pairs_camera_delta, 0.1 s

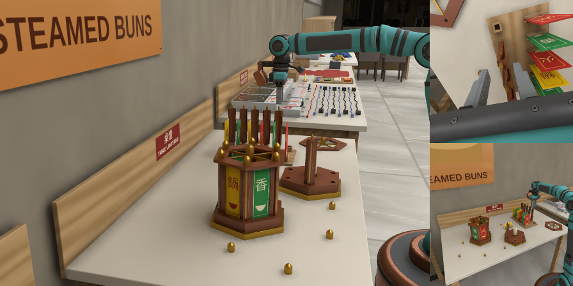R 269 -178 1766, 1 96 29, -26 28 -92, 38. Camera 580, 0 -96 -29

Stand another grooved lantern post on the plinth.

position x=-1 y=+4 z=+1
